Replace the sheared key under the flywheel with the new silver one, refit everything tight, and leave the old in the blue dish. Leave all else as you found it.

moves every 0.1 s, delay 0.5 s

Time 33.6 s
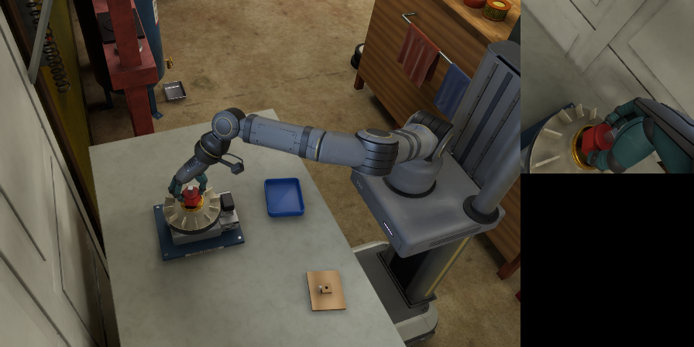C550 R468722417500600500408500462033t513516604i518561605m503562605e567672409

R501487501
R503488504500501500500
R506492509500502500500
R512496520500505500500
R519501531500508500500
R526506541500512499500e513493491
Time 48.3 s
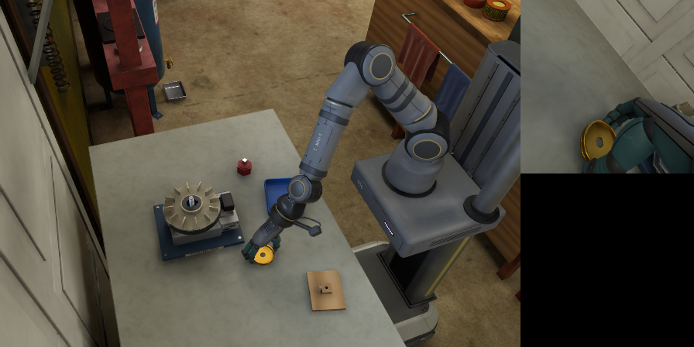C550 R513754396500600500412500453054t511504605i518572605m504571605e567650455

R500501500m500506500
R500497500
R500493500
R500487500t500504500i499497500m500498500
R499483501t501510500i499493500m500494500
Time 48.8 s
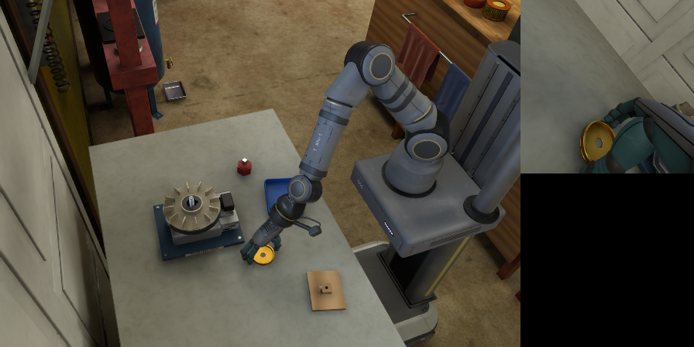C550 R513754396500600500412499453067t512499605i518578605m504578605e567650455

R497482502t500501500i500498500m500498500
R493482504500502500500t500499500m500499500
R484476508500506500500m500497500
R475468512500509500500
R467459515500512500500
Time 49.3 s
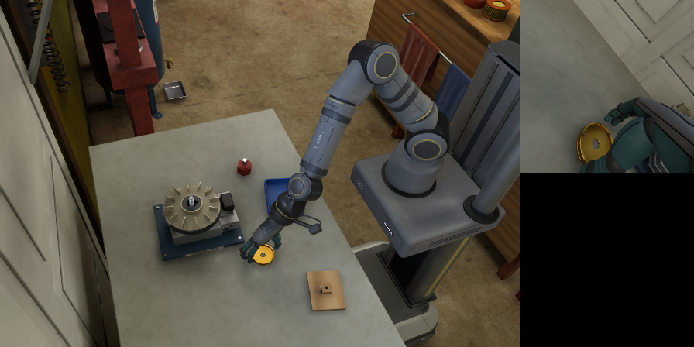C550 R513751396500600500411500454065t512502605i518577605m504582605e568649454

R463455518500513500500
R458456520500514500500
R455462522500515500500
R450471524500515500500
R446479526500515500500
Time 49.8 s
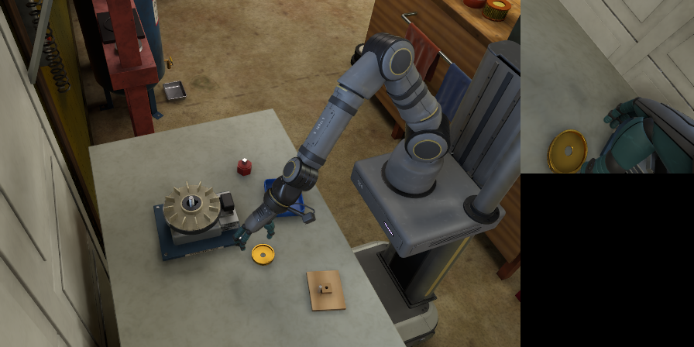C550 R507740399500600500408500460061t513503605i518576605m504577605e575644452

R446487526500514500500e473525504
R449492524500512500500
R460497519500510500500
R472498514500507501500
R486499507
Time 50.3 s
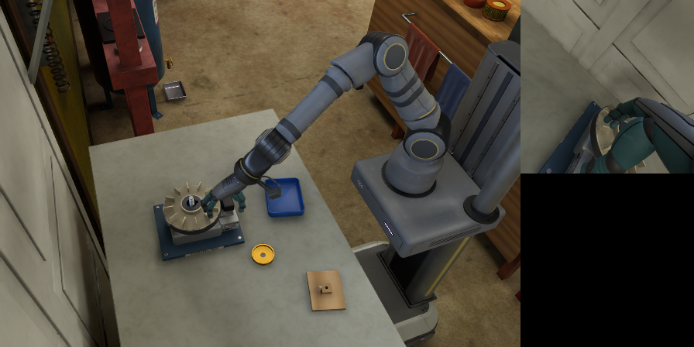C550 R487723408500600500402500481061t513503605i518576605m504576605e573645457

hold
hold
R500500500
hold
hold
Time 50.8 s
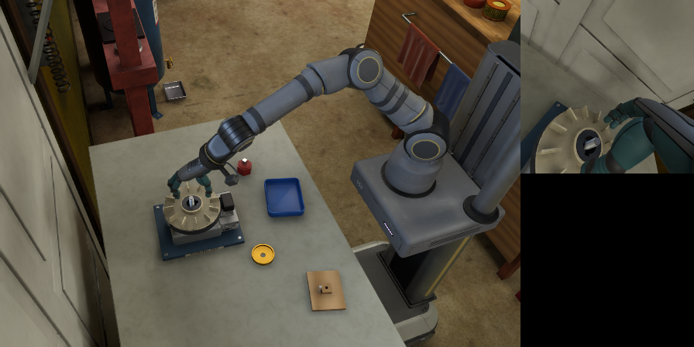C550 R469720417501600500400501498061t513503605i518576605m504576605e562656457

R500503500
R500507500
R500515500
R500521500
R500523500
R500522500t500501500i500497500m500497500
R500516500t500507500i500492500m500491500
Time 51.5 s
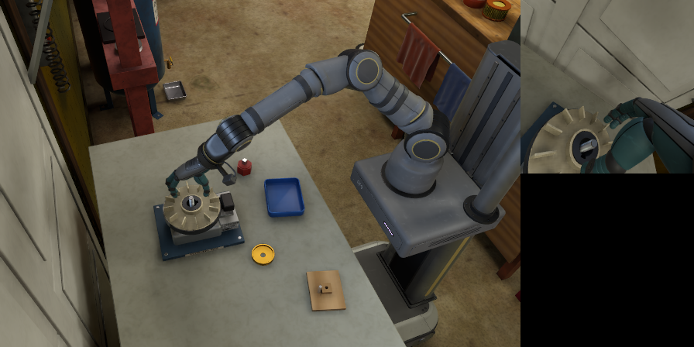C550 R468721417500600500400500498061t513503605i518576605m504576605e562656457

R500510500t500501500i500499500m500499500
R500504501t500505500i500497500m500499500
Rt500510500i500495500m500498500
Rt501517498i499489499m500494499
hold
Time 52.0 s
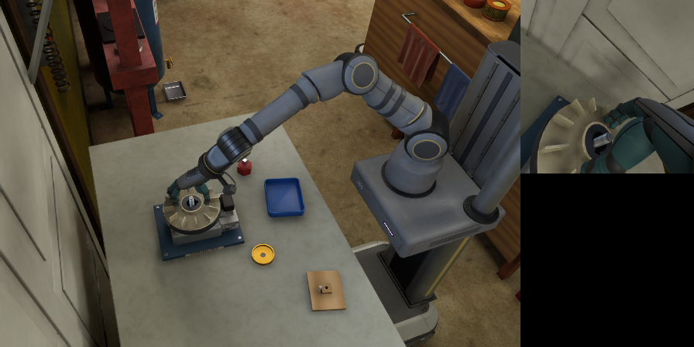C550 R468730417500600500400500498059t513503605i518574605m504574605e560658456

Rt501516498i499488499m500493499
hold
Ri500488499
Rt500516498
hold
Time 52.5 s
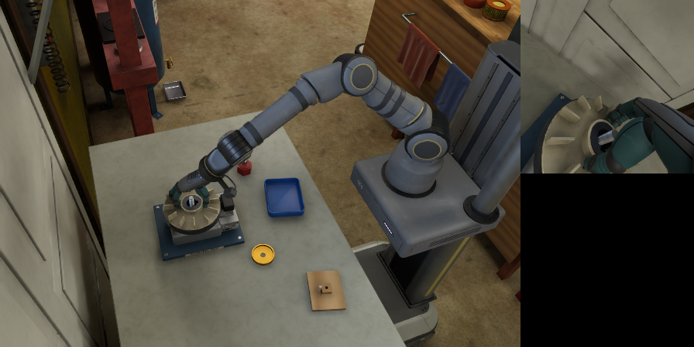C550 R468731417500600500400500498049t513509605i518570605m504571605e560659456

hold
R500497500
R500493500
R499485500
R500478501
R500473500
R500473500
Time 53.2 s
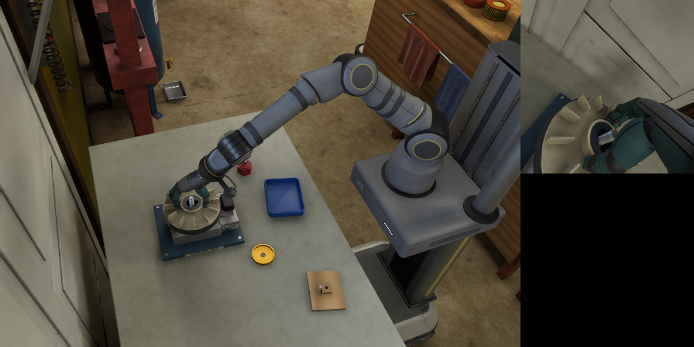C550 R468731417500600500400500498048t513509605i518570605m504570605e560659456

R500477499
R501484498500499500500
R504491489500497500500e500500500
R506496477500494500500
R511499461500491500500
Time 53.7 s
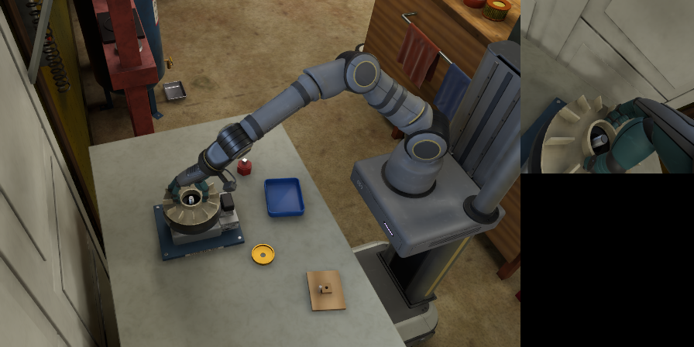C550 R468725417500600500400500498048t513509605i518570605m504570605e561657456

R514501448500488500500
R517504440500486500500
R517509439500486500500
R516517443500486500500
R515526449500486500500e488516483
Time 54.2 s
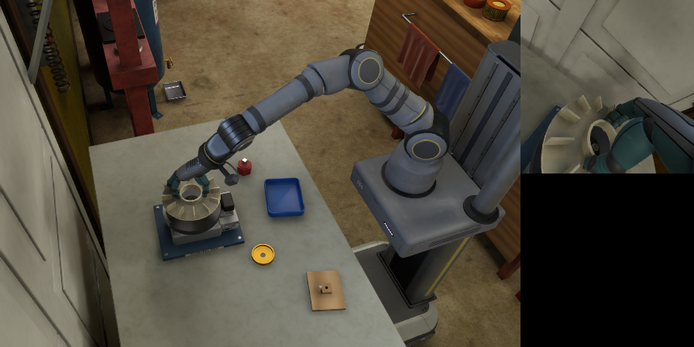C550 R469718414500600500400500495048t513509605i518570605m504570605e562656456

R513539458500485500500
R510548467499485500500
R507553475499486500500
R506551480500487500500
R505540485500490500500
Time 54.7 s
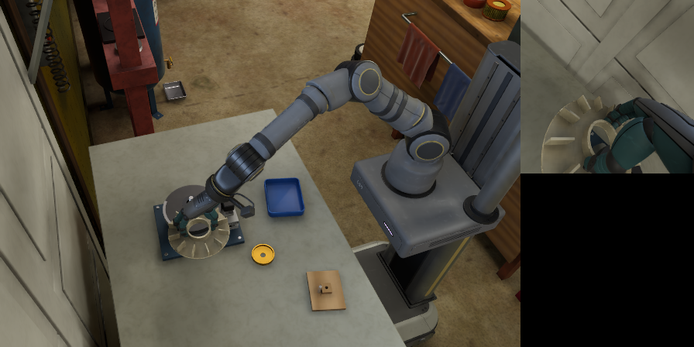C550 R476721389500600500403500475048t513509605i518570605m504570605e560658447

R503527491500493500500
R502513495
hold
hold
hold
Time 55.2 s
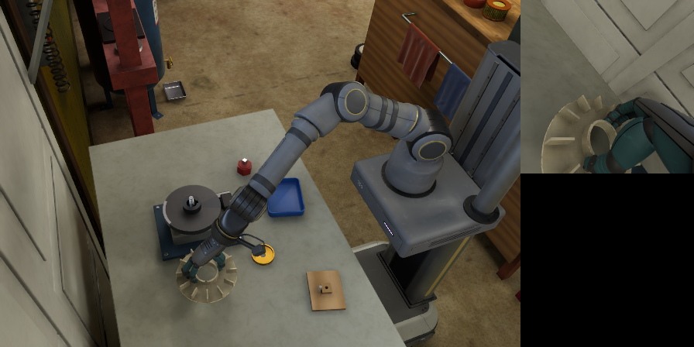C550 R480742373500600500411500454048t513509605i518570605m504570605e554669441

hold
hold
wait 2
R500499501
hold
hold
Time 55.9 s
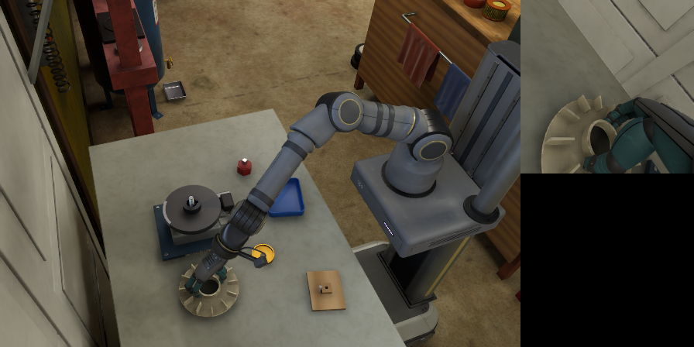C550 R481749371500600500414500449048t513509605i518570605m504570605e552673440

R500501501
R500504501
R500508501
R500510501t500512499i499491500m500495500
R500509500t500504500i500497500m500498500
R500505500t500499500i500501500m500501500
R500502500t500499500i500501500
Rt500499500i500502500m500502500
Rt500498500i500502500m500503500
Rt500498500i500503500m500503500
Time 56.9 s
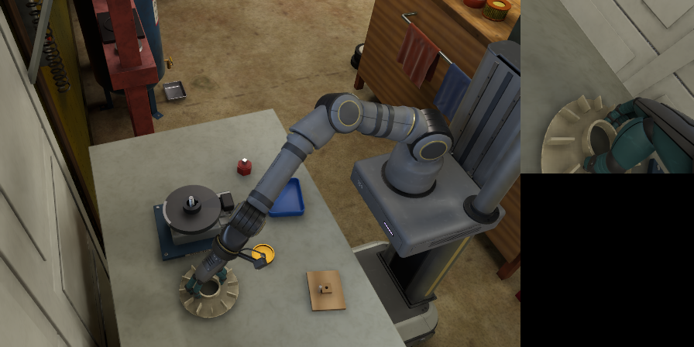C550 R481752371500600500414500449048t513509605i518570605m503571605e552673439

Rt500498500m500503500
Ri500502500
Rm500502500
hold
Ri500499500
Ri500499500
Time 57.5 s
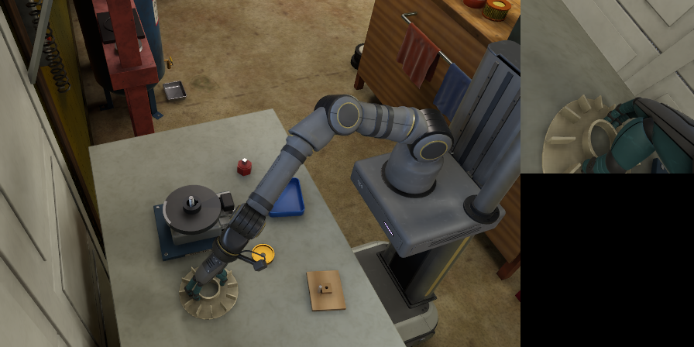C550 R481753371500600500414500449056t513505605i518573606m503574605e552674439

R500501500
hold
Rm501500500
Rt500502500i499499500m500499500
Rt500509500i499494500m500497500
Rt501516499i499490500m500494500
R500499501t501516499i500490500m500494500
R500495501t501511499m500495500
R500489501t500507500i500494500
R500482500t500505500i500495500m500497500
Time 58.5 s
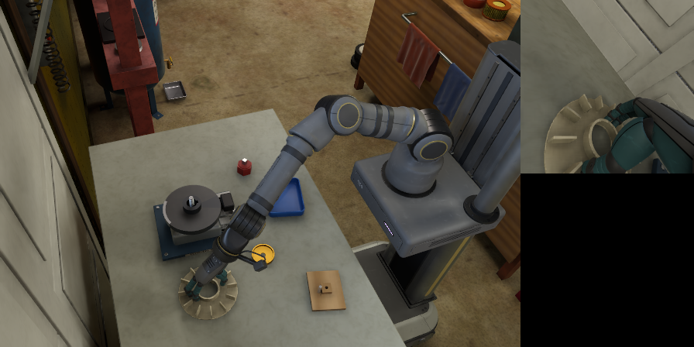C550 R481753371500600500414500449058t513504605i518574606m504576605e552674439

R500479501t500503500i500497500m500498500e502494506
R499480503t500503500m500499500
R497481510500502500500t500502500i500498500
R495479518500504500500i500499500
R492474529500506500500t500502500
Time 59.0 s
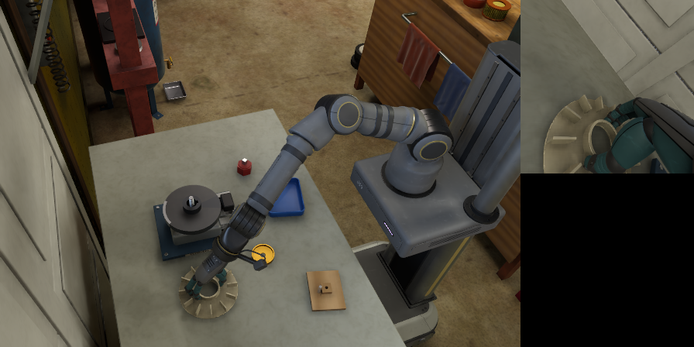C550 R481752371500600500414500449049t513510605i518571606m503572605e552673439

R489469539500508500500
R486464547500510500500t500501500
R485463551500511500500
R485465554500511499500e510485527
R485470556500511499500t500498500i500502500m500502500e509489527
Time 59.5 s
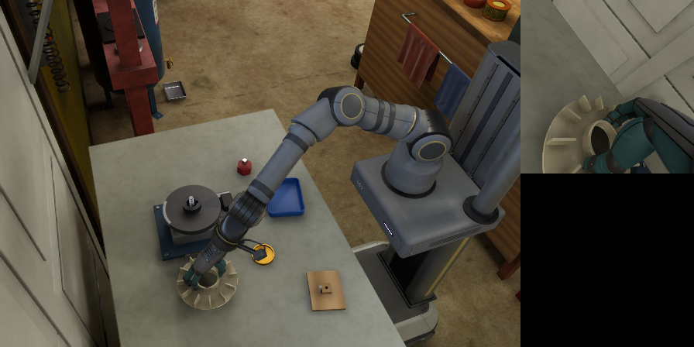C550 R480743374500600500413500451051t513508605i518571606m503572605e553670442

R484476556500510500500t500496500i500504500m500503500
R485482553500510500500
R487488544500508500500
R491493532500506500500
R495497519
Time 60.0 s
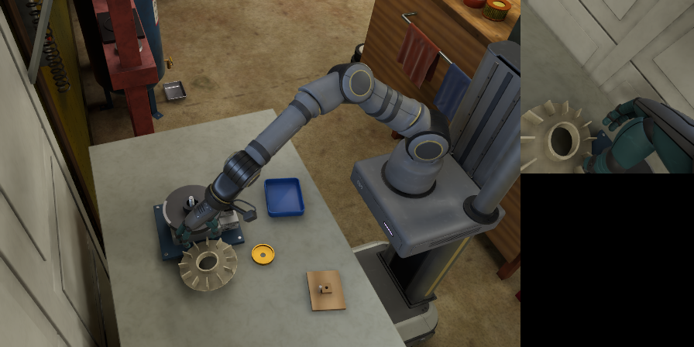C550 R475728393500600500407500464049t513509605i518570606m504571605e558661453

R497499509
R499500503
hold
hold
hold
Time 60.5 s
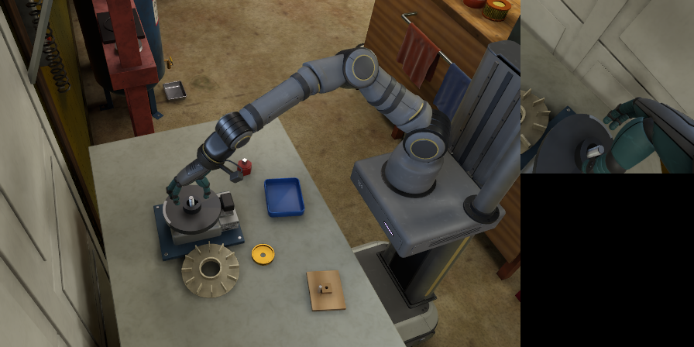C550 R469720415500600500403500477056t513505605i518574606m504574605e561659461

R500503500
R500508500
R500516500
R500522500
R500525500
R500523500
R500517500500501500500
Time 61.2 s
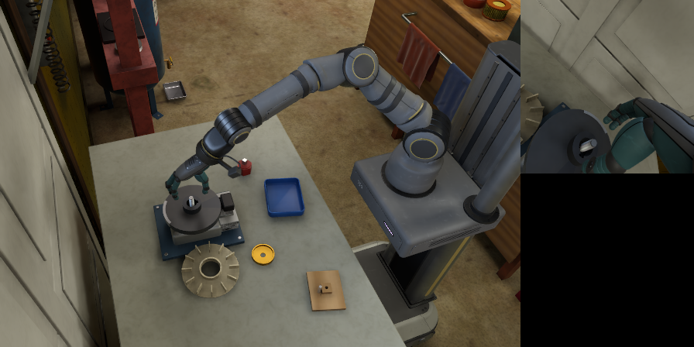C550 R468720417500600500402500478056t513505605i518574606m504574605e561659462

R500511500
hold
hold
hold
Rt500507500i500496500m500497500
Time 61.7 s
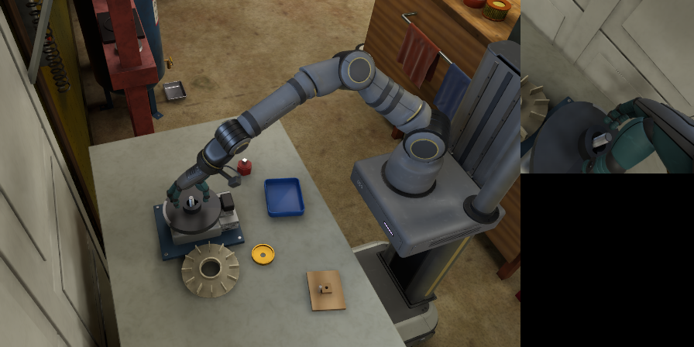C550 R468729417500600500402500478056t513505605i518574606m504574605e559661462

Rt501518498i499489499m500493499
Rt502529495i499482498m500489498
Rt502528493i499481497m500487498
Rt502527492i500481496m500488498
Ri500481496m500489499
hold
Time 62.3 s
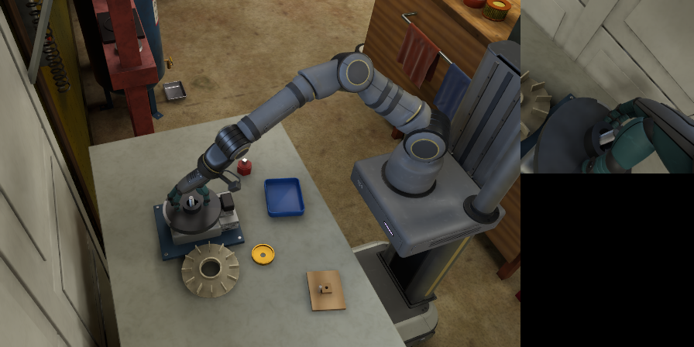C550 R468732417500600500402500479055t513506605i518574606m504574605e559661461

Rt502527492
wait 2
R499499500
R499497500
R500493500
R500489500e501500504
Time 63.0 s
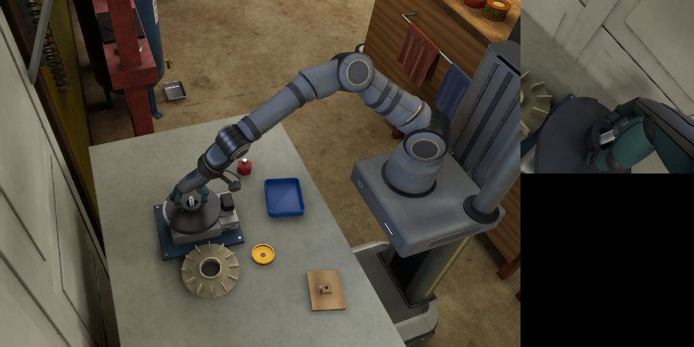C550 R468732417500600500402500479038t513515604i518565605m503565605e559661461

R500485500e502499504
R500481500
R500476500
R500473500
R500472500
R500473501
R501476500
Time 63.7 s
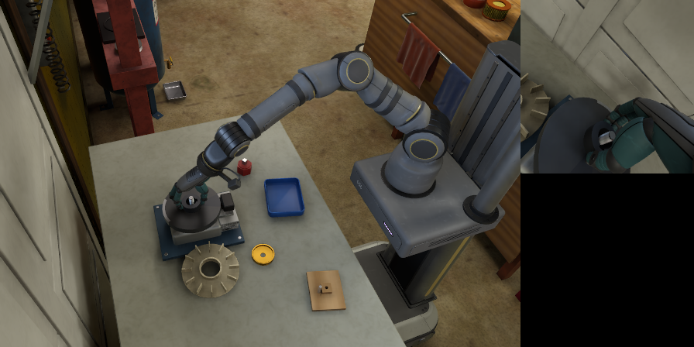C550 R468730417500600500402500479038t513515604i518565605m503565605e559661462

R501479501
R500484503
R499489508500501500500m501489497
R497495520500503500500
R494497534500505500500
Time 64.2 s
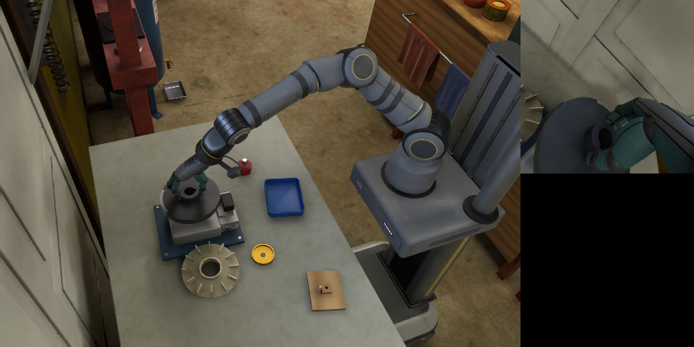C550 R468719417500600500402500479038t513515604i518565605m503565605e561659462

R492498546500507500500
R491500551500508500500
R492507551500508500500e501506518
R492516548500508500500e499509518
R493525545500508500500e497512516
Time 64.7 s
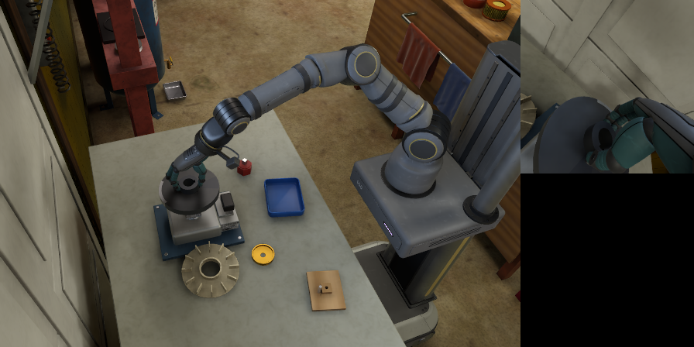C550 R467715421500600500402500481038t513515604i518565605m504565605e562657463

R493531542500508500500
R494535540501508500500
R494536536501508501500
R495539531500508501500
R495540525500508500500
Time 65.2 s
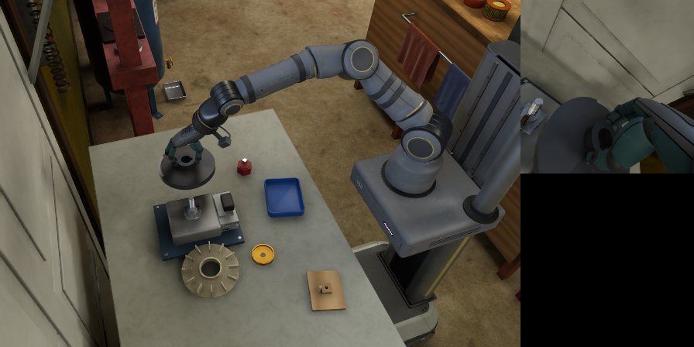C550 R463719443500600500400500492038t513515604i518565605m504565605e563659470

R497533518500506500500
R498523512500504500500
R500510507
R500502502
hold
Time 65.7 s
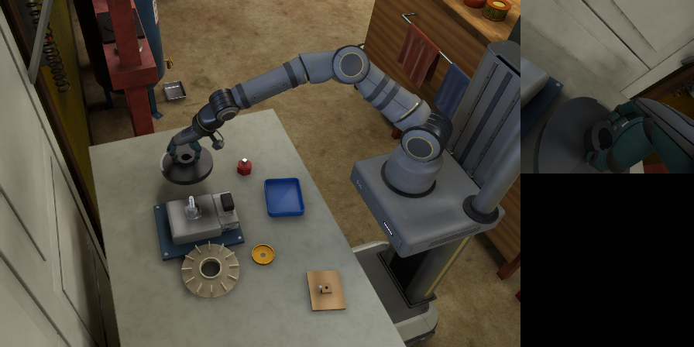C550 R460737459500600500400500505038t513515604i519565605m504565605e561666474

hold
hold
hold
hold
R501496500
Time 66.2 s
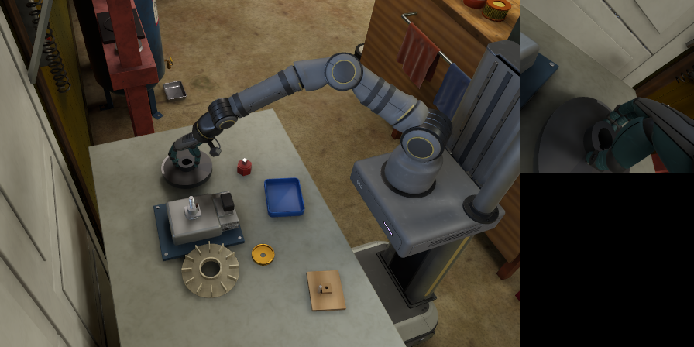C550 R459746464500600500400500510038t513515604i519565605m504565605e558671475

R501495500
hold
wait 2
R501499499
R501502499
R501505500
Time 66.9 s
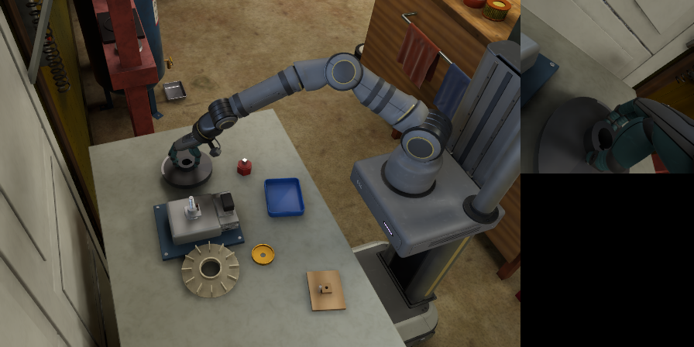C550 R459746464500600500400500510038t513515604i519565605m504565605e558671474

R501509500t501521495i498487498m500491497
R501507500t500507499i499495499m500497499
R501504499t500499500i500501500m500501500
R501500500t500499500i501501500
Rt500499500i501502500m500502500
Rt500498500i500502500m500502500
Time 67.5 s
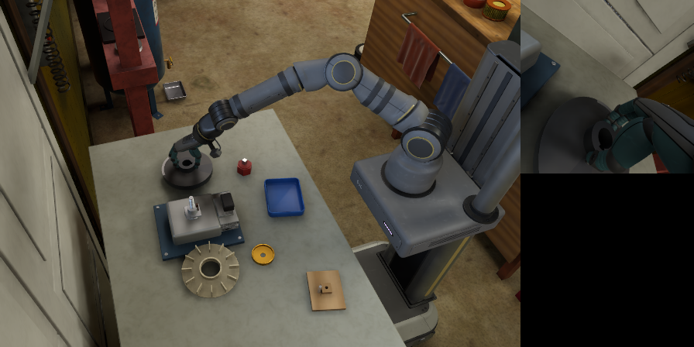C550 R459747463500600500400500510038t513515604i519565605m504565605e558671474

Rt500494500i500506500m500506500
Rt500492500i500507500m500507500
Rt499495500i500504500m500504500
Ri499501500
Ri499499500
hold
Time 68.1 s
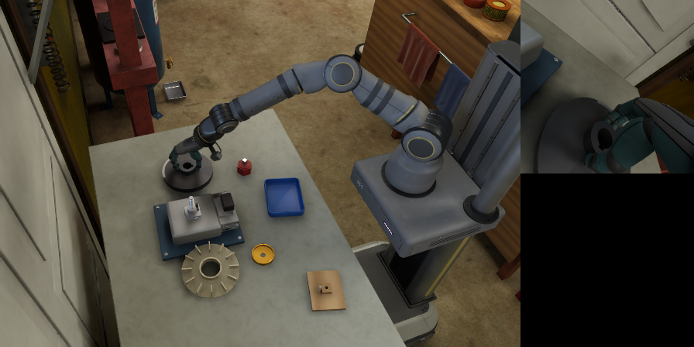C550 R460749463500600500400500510043t513512605i519568605m503567605e557672474

hold
Rt500501500
hold
R499500500
hold
hold
R500500500
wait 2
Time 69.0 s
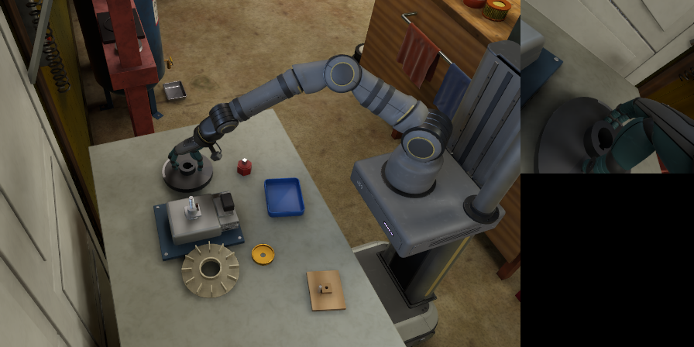C550 R460749463500600500400500510054t513506605i518573605m503573605e557672474

R500496500
R500491500
R500484500
R500479500e505493503
R500481500e504494503
R500487500e503496502
Re501498500
hold
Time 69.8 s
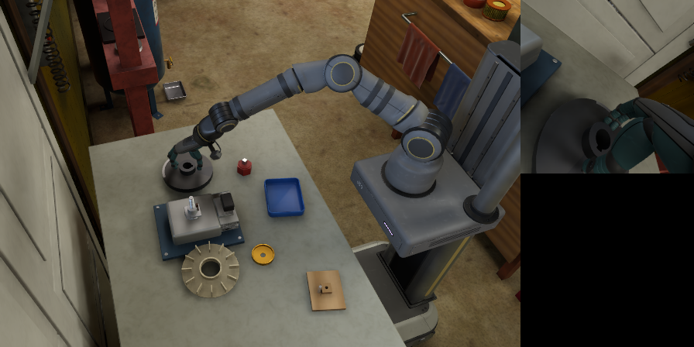C550 R459748464500600500400500510054t513506605i518573605m503573605e558672474

hold
hold
Rt500499500i500501500m500499500
Rt500496500i499505500m500490497
Rt500490500i497511500m501472483
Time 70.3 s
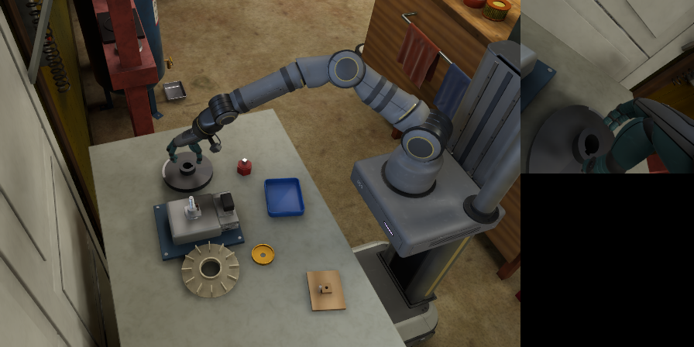C550 R459742464500600500400500510054t513506605i518573605m503573605e559669475

Rt500486499i496514499m501467467
Rt500487498i496511498m501476465
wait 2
Rt500499500m501499495
Rm500500496
Rm500500497
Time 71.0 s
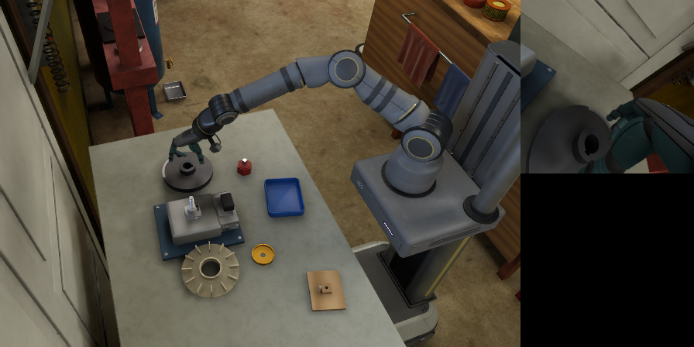C550 R459742464500600500400500510056t513495604i515586605m504541582e559669475

R500499499t500510501i500496501
R502498497501497502500t500512501i500490501
R504497493502493503500t500512501i500488501
R507495489504487505500t500512500i500491499
R508494485505483507500t500512500i500492499
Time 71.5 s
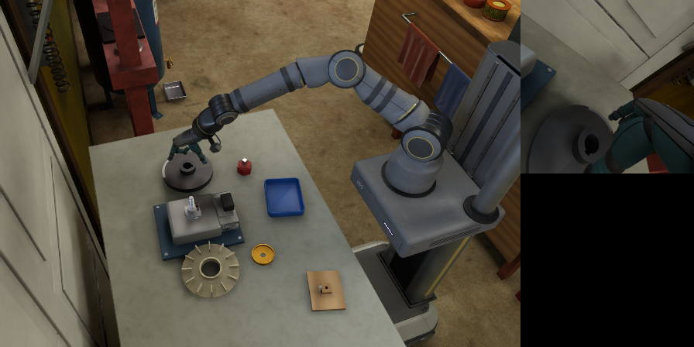C550 R459742464500600500400500510060t512489603i513587604m505537563e559669475

R509493483505480508500t500512500i500490500
R510493482505479508500t500511500i500488500
R510493482505479508500t500510500i500488500
R510493482506479508500t500508500i500489500
R510493483506479508500t500508500i500494500
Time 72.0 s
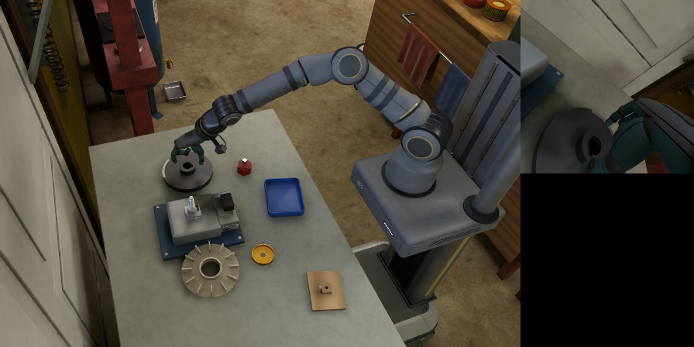C550 R461741461496600503400496499037t513505605i513574605m505536563e561667475

R510493482505479508500t500503500i500495500
R510493483505479508500t500500499
R510493483505479508500t501508497i501489497m500500499
R510494483505479508500t500501500i500498500m500501500e509519527
R510494483505479508500t501510498i502491497m500500499
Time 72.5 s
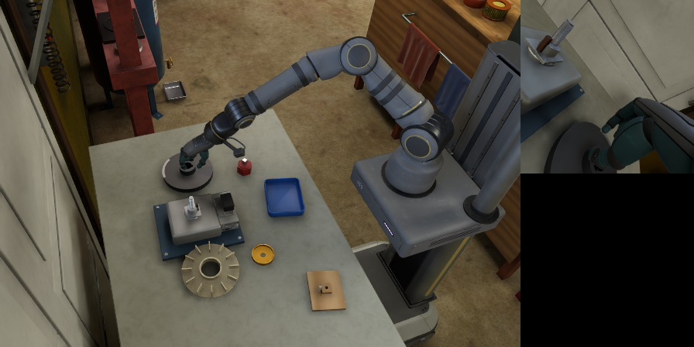C550 R465738453481598508407485467014t513520605i513557606m505536563e565662478

R510493484505479508500t502517494i503485493m500500497
R510493483505479508500t499498501i499505501m500500501
R509493483505479508500m500500501
R509494483505479508500t499491503
R509493484505479508500i499504501
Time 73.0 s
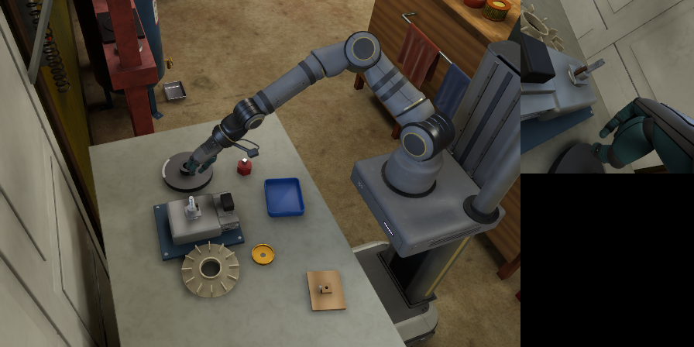C550 R469735446467594507425478438005t513526604i513550605m505537562e569665486

R509493484506479508500
R509494484506479509500
R509494484506479508500
R509494484505479508500
R509493484505479508500
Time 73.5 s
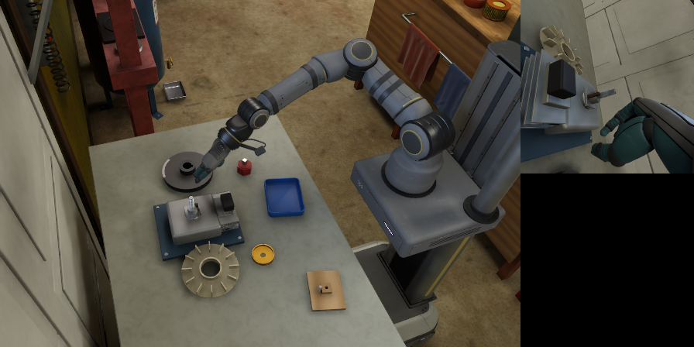C550 R473731438454589502452476416007t513525604i513553605m505537562e572677497

R509494484505479508500
R509494484506479508500
R509494484506479508500
R507494484505480508500
R501495485504482507500
